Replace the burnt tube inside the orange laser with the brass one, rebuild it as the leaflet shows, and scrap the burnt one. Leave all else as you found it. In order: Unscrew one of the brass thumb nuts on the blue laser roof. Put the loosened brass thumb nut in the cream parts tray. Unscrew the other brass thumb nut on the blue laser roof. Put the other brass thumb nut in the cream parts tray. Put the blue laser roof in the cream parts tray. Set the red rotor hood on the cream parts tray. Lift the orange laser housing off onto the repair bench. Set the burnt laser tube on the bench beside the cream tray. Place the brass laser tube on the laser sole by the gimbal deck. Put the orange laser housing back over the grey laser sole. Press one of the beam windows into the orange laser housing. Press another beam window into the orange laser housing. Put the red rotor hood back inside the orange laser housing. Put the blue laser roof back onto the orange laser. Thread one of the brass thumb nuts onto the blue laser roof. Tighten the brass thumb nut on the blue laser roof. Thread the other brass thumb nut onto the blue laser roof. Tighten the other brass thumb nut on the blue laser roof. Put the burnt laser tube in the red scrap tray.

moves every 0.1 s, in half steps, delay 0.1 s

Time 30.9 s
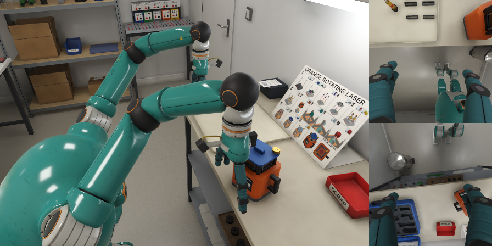C534 R521621362500600501482499598126t500425646i512574647m488574647e468597399 L509626481500600500518500402126t500575645i512426647m488426647e445593511

hold
R500494500 L500494500
R498480499e494480498 L498480499e510504507
R496464499501500498500e490462497 L496462499501500498500e514498510
R496450499e489452495 L496450501e511484505
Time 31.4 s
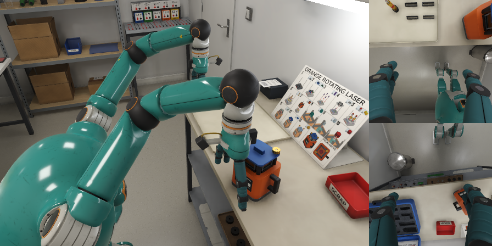C534 R521618362500600501482499598126t500425646i512574647m488574647e468596399 L509622481500600500517500402126t500575645i512426647m488426647e446593511

R496442501501500498500e494452492 L496442499501500498500e511478497
R496444499e494454492 L498446499e507472496
R499450498501500498500e493454494 L498450499e502466494
R498454499e492454493 L498452499501500498500e498460493
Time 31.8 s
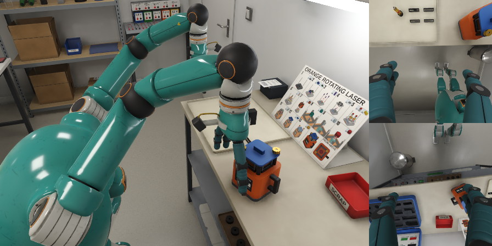C534 R520606361502600501482499598126t500425646i512574647m488574647e466585397 L508610481502600500518500402126t500575645i512426647m488426647e448588511

R498452499e488452490 L498452499e495456490
R498456499e489454488 L498456499e493458488
R500458500e487456486 L500458500e494458484
R502464501e488460484 L502464501e493460479
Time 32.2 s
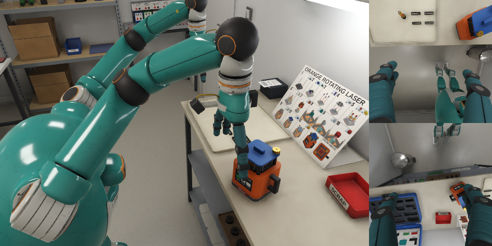C534 R519595361502600501482499598126t500425646i512574647m488574647e464575395 L507600481503600500518500402126t500575645i512426647m488426647e447579509

R506476500e487464480 L504476501499500502500e490464476
R510492501499500502500e491474481 L508494500499500504500e493472475
R512508501499500504500 L510512501501500504500
R510516503 L510516503
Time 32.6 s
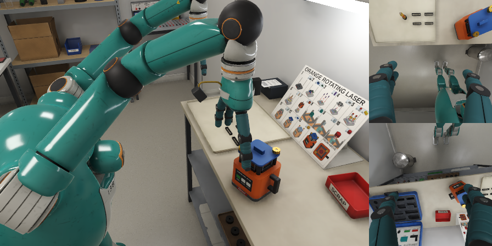C534 R520591361501600501482499598126t500425646i512574647m488574647e461567391 L508596481501600500518500402126t500575645i512426647m488426647e445571504

hold
hold
L492492498
hold
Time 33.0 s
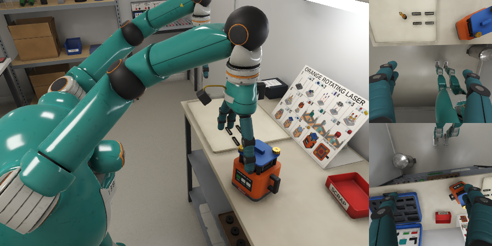C534 R522593362500600501482499598126t500425646i512574647m488574647e462568391 L509597481500600500518500402126t500575645i512426647m488426647e446572504

Rt500494497i500506497m500506497
Rt500485491i500516492m500516492 L502498501
Rt500477484i500524486m500524486
Rt500478482i500524484m500524484
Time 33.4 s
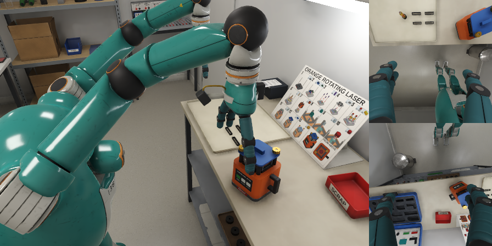C534 R522593362500600501482499598126t500417641i512582643m488582643e462568391 L509597481500600500518500402126t500575645i512426647m488426647e446572504

Rt500485487
hold
hold
hold
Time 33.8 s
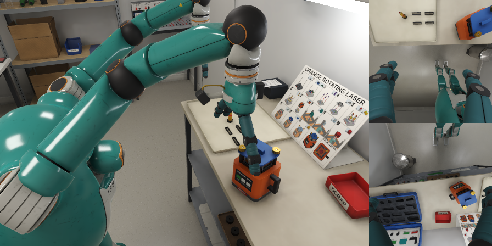C534 R521593362500600501482499598126t500398626i512602629m488602629e462568391 L509597481500600500518500402126t500575645i512426647m488426647e446572504

R496504486500504500500t500505504i500495503m500495503e497492497 L484500499
R492510469500508500500t500512510i500487508m500487508e492482493 L463500500e464486523
R489518445500512500500t500512510e491474489 L438498499e437472532
R486528427500516500500t500511509i500488507m500488507e493470481 L418502497e422472540
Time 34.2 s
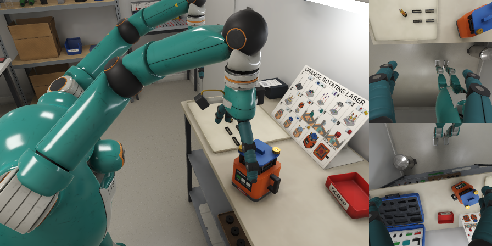C534 R521594357500600501486499599126t500405631i512595634m488595634e461566390 L504597481500600500518500402126t500575645i512426647m488426647e442571506

R484534412500518500500t500511509i500490507m500490507e498472477 L401502496e416484544
R484538406498520499500t500511507i500487508m500487508e514484475 L395502497498500501500e416498544
R484540404498522501500t500513508i500489508m500489508e527498472 L392504498
R485538402498524501500t500514505i500488506m500488506e532502470 L392504498
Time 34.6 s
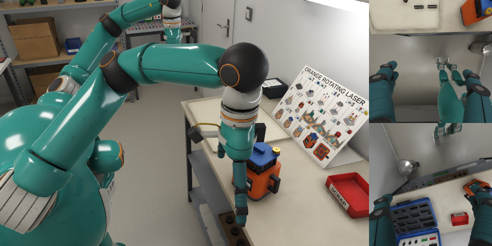C534 R517602338500600501500499600126t500418641i512582642m488582642e461561385 L483598481500600500518500402126t500575645i512426647m488426647e425567515

R483534401498524499500t500510503i500488503m500488503e531498463 L401500496
R482540403500522500500t500507501i500486501m500486501 L416502496
R484532412498520499500t500502500i500488500m500488500 L440498499
R488530426498516499500t500501500i500488500m500488500 L463500500
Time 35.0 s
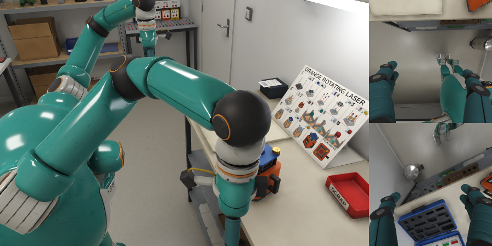C534 R513610317500600501517499598119t500430645i512566647m488566647e469561377 L463599480500600500518500402126t500575645i512426647m488426647e410570522

R492520448498512499500t500504500i500488500m500488500 L484500499
R495512467500508500500t500510500i500487500m500487500
R496506484t500511500i500488500m500488500
Rt500511500i500488500m500488500
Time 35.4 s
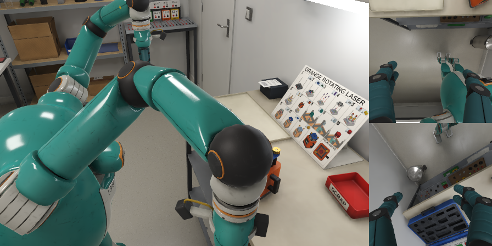C534 R512614307500600500525500597098t500436646i512552646m488552646e474561371 L459599480500600500518500402126t500575645i512426647m488426647e406571523

Rt500509500i500488500m500488500 L499500502
Rt500509500i500488500m500488500
Rt500509500i500488500m500488500 L500500500
Rt500510500i500488500m500488500
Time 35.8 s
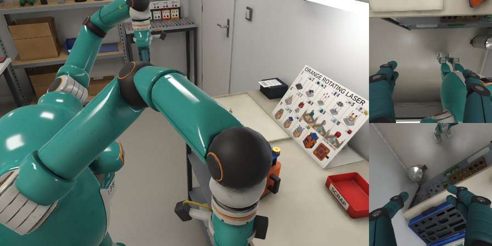C534 R512614307500600500525500597074t500448646i512538646m488538646e474562370 L459599480500600500518500402126t500575645i512426647m488426647e406571523

Rt500511500i500488500m500488500
Rt500510500i500495500m500495500
Rt500510500i500495500m500495500
Rt500512500
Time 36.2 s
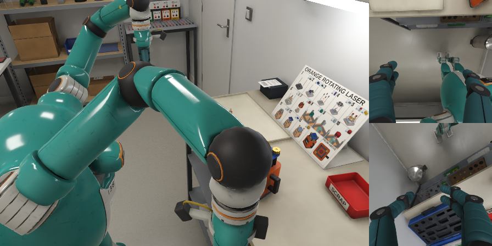C534 R512614307500600500525500597051t500459646i512527647m488527647e474562370 L459599480500600500518500402126t500575645i512426647m488426647e406571523

Rt500512500 B501503502
Rt500503499i500497499m500497499 B503507504
Rt500514496i500488497m500488497 B505510506
Rt500502499i500499500m500499500 B507514508
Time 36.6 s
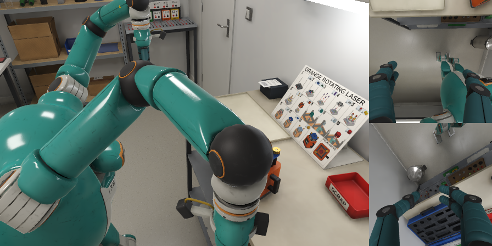C534 R513614309500600500524500597038t500470645i512524646m488524646e474562372 L459598482500600500518500402126t500575645i512426647m488426647e406571525

Rt500514496i500493498m500493498 B509518510
Rt500498502i500506502m500506502 B510521512
B511524514
B513527516
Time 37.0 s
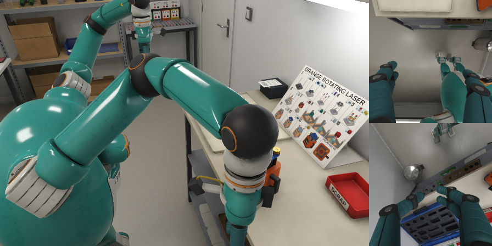C534 R518614322500600500521500598025t500478644i512521646m488521646e477562382 L459599493500600500522500402126t500575645i512426647m488426647e404571533

B514530517
B515532519
B516534520
B517536521
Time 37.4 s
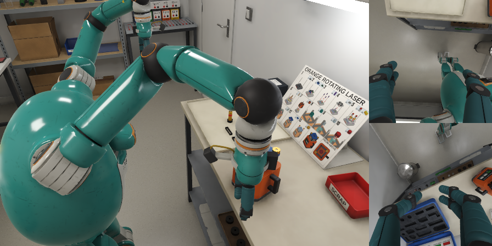C534 R525614343500600500516500599033t500474646i512525647m488525647e481562400 L457599510500600500527500404126t500575645i512426647m488426647e401571546

B517537522
B518538522
B518539523
B518540523
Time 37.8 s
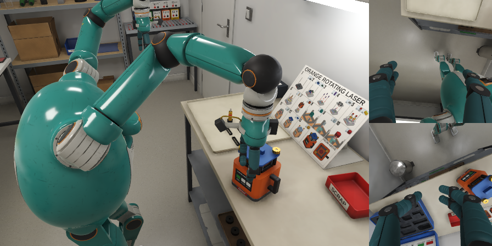C534 R532614368500600500509500600033t500474646i512525647m488525647e485562422 L453599531500600500533500406126t500575645i512426647m488426647e395571563

B518540523
B518539522
B518538522
B517537522
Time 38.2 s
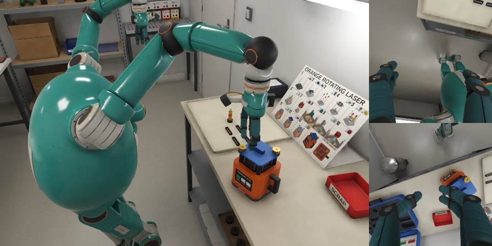C534 R538614396500600500503500600033t500474646i512525647m488525647e487562446 L448599553500600500539500408126t500575645i512426647m488426647e388571581

B516535521
B516533519
B515531518
B513529517
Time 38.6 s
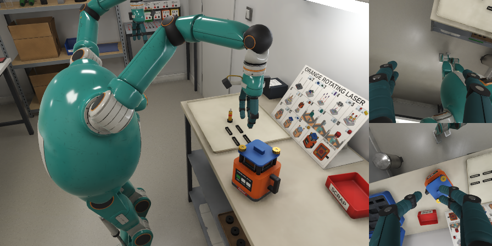C534 R542614420500600500496500600033t500474646i512525647m488525647e488562468 L442599572500600500545500411126t500575645i512426647m488426647e380571596

B512526515
B511523513
B509520511
B508516510
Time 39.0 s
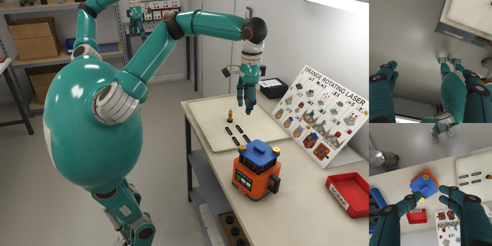C534 R543614438500600500492500600033t500474646i512525647m488525647e487562484 L437599585500600500549500413126t500575645i512426647m488426647e374571607

B506512508
B504509505
B502505503
hold
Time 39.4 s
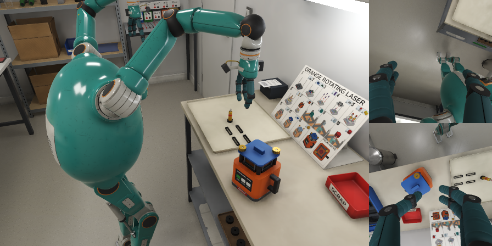C534 R544614447500600500490500600033t500474646i512525647m488525647e487562492 L435599591500600500551500414126t500575645i512426647m488426647e370571613

hold
hold
hold
hold
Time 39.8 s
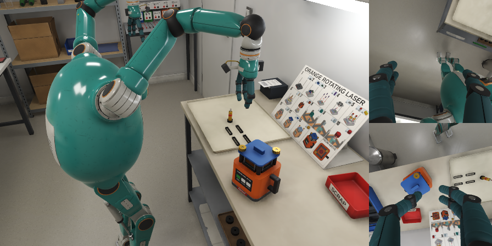C534 R544614446500600500490500599033t500474646i512525647m488525647e486562493 L435599591500600500551500414126t500575645i512426647m488426647e370571613

hold
hold
hold
R508510494500524500500
R518518487500550500500
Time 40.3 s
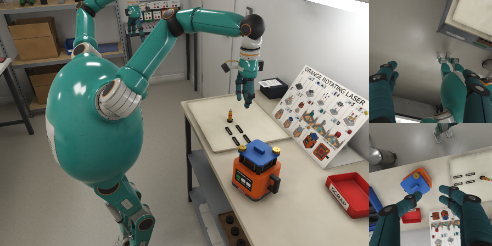C534 R544614447500600500490500599033t500474646i512525647m488525647e486562493 L435599591500600500551500414126t500575645i512426647m488426647e370571613

R526526481500568500500
R529528479500576500500e538532490
R529530479500580500500e537532488
R529530479501580498500e537534488
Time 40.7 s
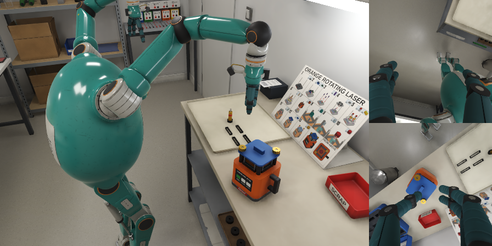C534 R549619443500600500535500594033t500474646i512525647m488525647e494568492 L435599591500600500551500414126t500575645i512426647m488426647e370571613

R529530477499580498500e535536487
R529532477498580499500e535538485
R529530477500582500500e532534482
R529532479501582498500e531534480
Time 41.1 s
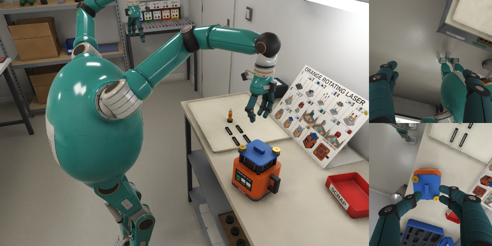C534 R555625438500600500582500558033t500474646i512525647m488525647e501576489 L435599591500600500551500414126t500575645i512426647m488426647e370571613

R529530479501580498500e528532481
R529528479500580500500e527530479
R528534477500582500500e529534479
R529530477499582498500e525530478
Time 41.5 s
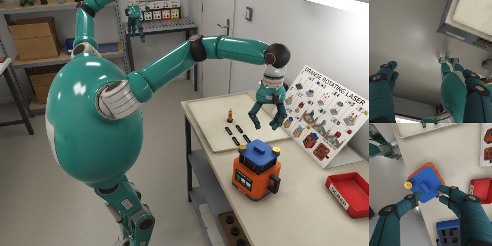C534 R561632434499600500600501501033t500474646i512525647m488525647e508583484 L435599591500600500551500414126t500575645i512426647m488426647e370571613

R529530477499580498500e524528476
R529528479501576498500e522528475
R521522483500560500500e525548480
R510512493500532500500e522580488
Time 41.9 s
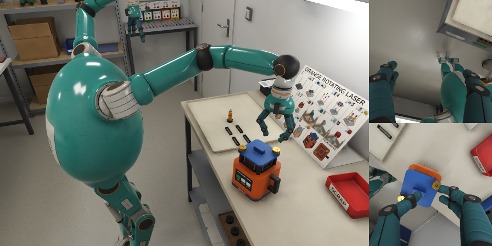C534 R568639429500600500584500445033t500474646i512525647m488525647e513589479 L435599591500600500551500414126t500575645i512426647m488426647e370571613

Re514562496
hold
R498500501500500500500
R498500499
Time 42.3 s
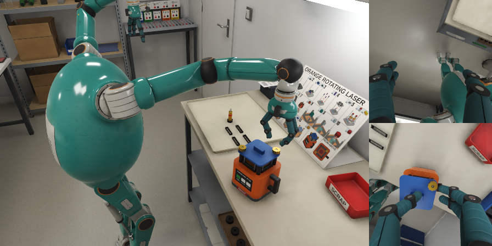C534 R569640428500600500575500434033t500474646i512525647m488525647e517600477 L435599591500600500551500414126t500575645i512426647m488426647e370571613

hold
hold
R505514497500492500500e498494499
R507528496500482500500e499492498
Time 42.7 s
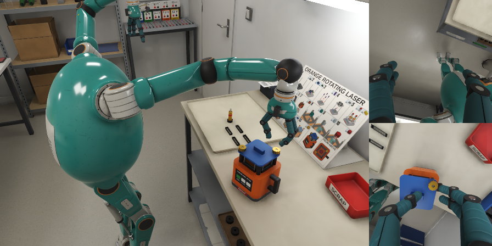C534 R569640428500600500575500434033t500474646i512525647m488525647e516600477 L435599591500600500551500414126t500575645i512426647m488426647e370571613

R507538498500482500500e500502500
R505542497500486500500e502516501
R504536499500492500500
R502526501
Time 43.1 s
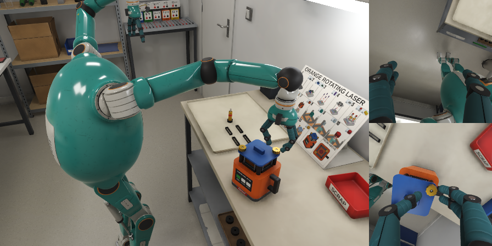C534 R570648427500600500582500443033t500474646i512525647m488525647e517601477 L435599591500600500551500414126t500575645i512426647m488426647e370571613

R500514500
hold
R500500500
Rt500509500i500491500m500491500
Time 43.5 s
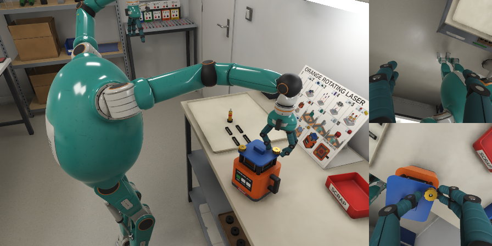C534 R571651427500600500583500444033t500474646i512525647m488525647e517603477 L435599591500600500551500414126t500575645i512426647m488426647e370571613

Rt500502499i500498499m500498499
Rt500506498i500495498m500495498
Rt500505500i500494500m500494500
Rt500504501i500496501m500496501
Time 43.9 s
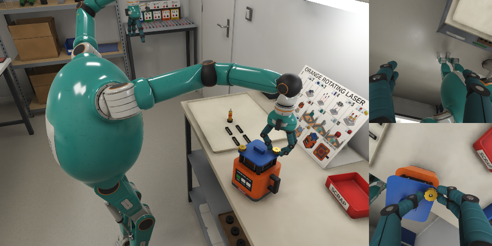C534 R571651427500600500583500444024t500479645i512520646m488520646e517603477 L435599591500600500551500414126t500575645i512426647m488426647e370571613

Rt500498501i500497501m500497501
Rt500501500
Rt500505498i500497499m500497499
Rt500510497i500494498m500494498
Rt500510496i500494497m500493497
Rt500510497i500493498m500493498
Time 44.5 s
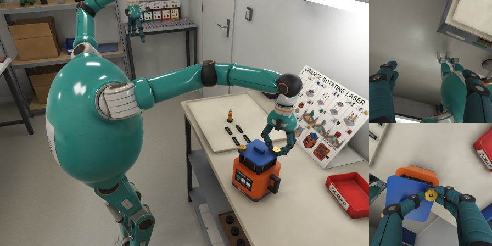C534 R570651427500600500583500444016t500482645i512516646m488516646e517603477 L435599591500600500551500414126t500575645i512426647m488426647e370571613

Ri500493498m500493498
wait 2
Rt500510496m500492497
R500500500500474500500t500511496
R501500498500430500500i500493497
R501500498500400500500
R501500498500390500500
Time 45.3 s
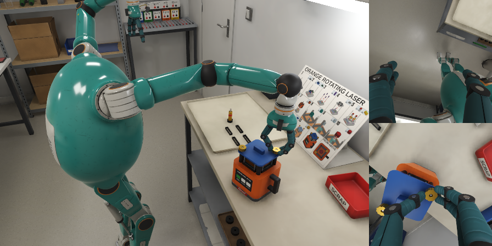C534 R570651427500600500594500465016t500482645i512515646m488515646e517603477 L435599591500600500551500414126t500575645i512426647m488426647e370571613

R501500498500388500500
R501500498499388502500
R503500497499388502500
R503500497502388501500
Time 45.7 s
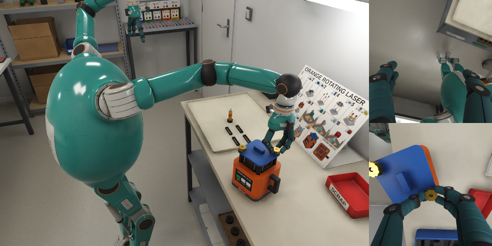C534 R570651427500600500590500544016t500482645i512515646m488515646e516602477 L435599591500600500551500414126t500575645i512426647m488426647e370571613

R502500499502388501500
R502500499500390500500
R502500499500388500500
R504500499500388500500
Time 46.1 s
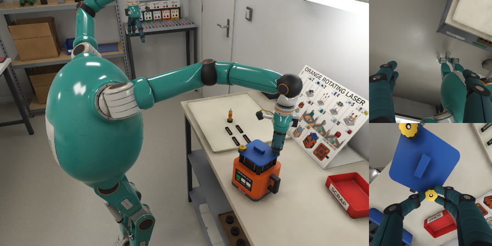C534 R571651427500600501528500596016t500482645i512516646m488515646e517602477 L435599591500600500551500414126t500575645i512426647m488426647e370571613

R504500499500388500500
R504500499500388500500
R504500501500388500500
R504500501500388500500
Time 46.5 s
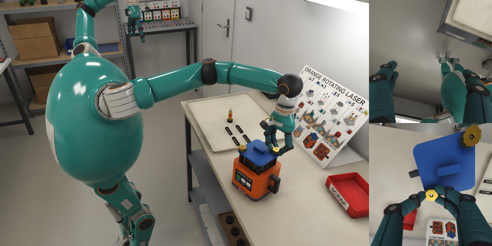C534 R571651427500600500448499586016t500483645i512516646m488516646e517601476 L435599591500600500551500414126t500575645i512426647m488426647e370571613

R504500501500388500500
R502500501500388500500
R501500502500388500500
R501500502500388500500
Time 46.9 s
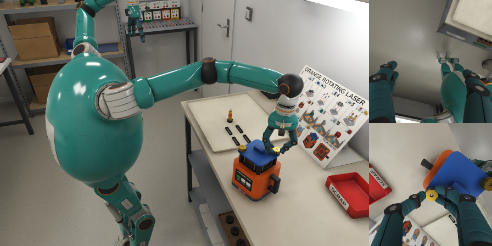C534 R571651427500600500402500520016t500483645i512516646m488516646e517600476 L435599591500600500551500414126t500575645i512426647m488426647e370571613

R501500502500388500500
R501500502500388500500
R499500502500388500500
R500500500500390500500
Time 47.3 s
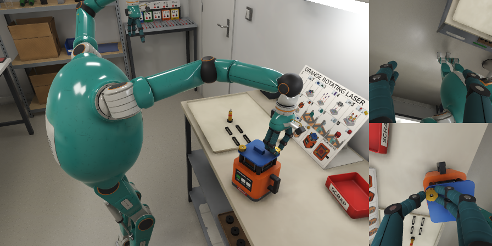C534 R571651427500600500419500441016t500483645i512516646m488516646e516599477 L435599591500600500551500414126t500575645i512426647m488426647e370571613

R500500500500388500500
R500500500500388500500
R500500500500388500500
R500500500500388500500
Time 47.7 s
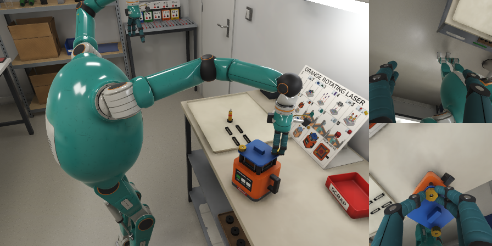C534 R571651428500600500488500401016t500483645i512516646m488516646e516598477 L435599591500600500551500414126t500575645i512426647m488426647e370571613

R501500498500414500500t500505498i500496499m500496499
R501500498500458500500t500501500i500500501m500499500
R502500499500488500500t500499500i500502500m500502500
R502500501t500498500i500503500m500503500
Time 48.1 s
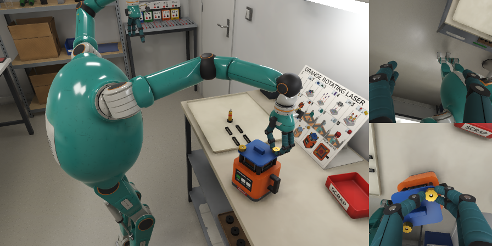C534 R571651428500600500546500411017t500482645i512516646m488516646e516596477 L435599591500600500551500414126t500575645i512426647m488426647e370571613

Rt500497500i500504500m500504500
R500500500i500504500m500504500
Rt500498500
Rt500498500
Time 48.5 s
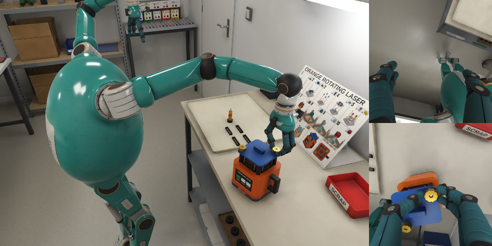C534 R571651428500600500547500412024t500479646i512520647m488520647e516596477 L435599591500600500551500414126t500575645i512426647m488426647e370571613

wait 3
Ri500501500
hold
hold
R500500500500546500500
R502500501500592500500
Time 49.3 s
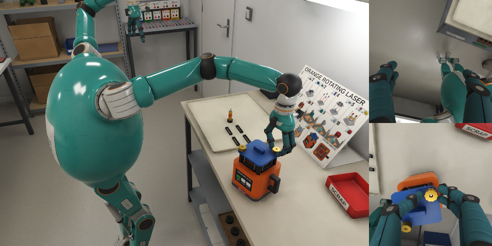C534 R571651428500600500543500410028t500477646i512522647m488522647e516596477 L435599591500600500551500414126t500575645i512426647m488426647e370571613

R502500501500610500500
R502500501500612500500
R502500501500612500500
R502500499500612500500
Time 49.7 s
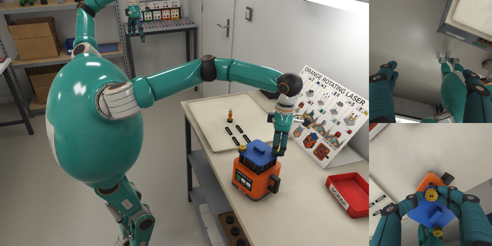C534 R571651428500600500465500406028t500477646i512522647m488522647e516598477 L435599591500600500551500414126t500575645i512426647m488426647e370571613

R501502498500612500500
R501502498500612500500
R501500498501612498500
R501498498501612498500
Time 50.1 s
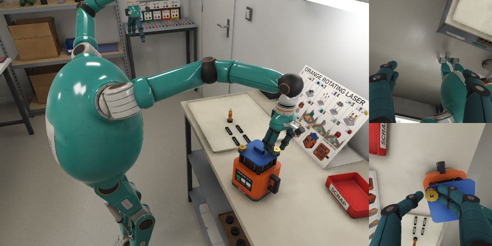C534 R571651427500600500407500463028t500477646i512522647m488522647e517600476 L435599591500600500551500414126t500575645i512426647m488426647e370571613

R501500498500612500500
R501500498500612500500
R499500498500612500500
R498500499500610500500
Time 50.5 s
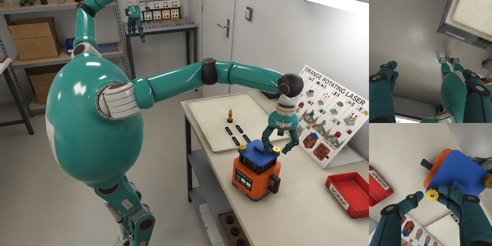C534 R571651427500600501410500544028t500477646i512522647m488522647e517601476 L435599591500600500551500414126t500575645i512426647m488426647e370571613

R498500499500610500500
R498500499500612500500
R498500499500612500500
R500500500500612500500
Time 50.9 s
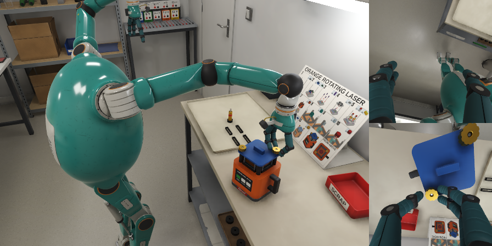C534 R571651427500600500471500596028t500477646i512522647m488522647e517602476 L435599591500600500551500414126t500575645i512426647m488426647e370571613

R500500500500612500500
R498500499500612500500
R498500501500612500500
R498500501500612500500
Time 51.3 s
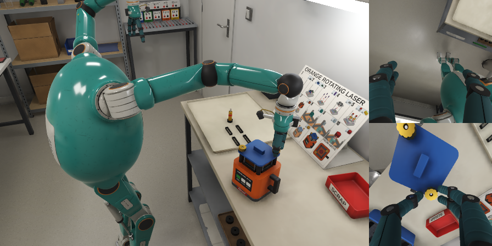C534 R571651427500600500551500586028t500477646i512522647m488522647e517603476 L435599591500600500551500414126t500575645i512426647m488426647e370571613

R499500502500612500500e499496504
R499502502500612500500t500505500i500496500m500496500
R499500502500612500500t500506500i500495500m500495500
R500498500499604498500m500495500
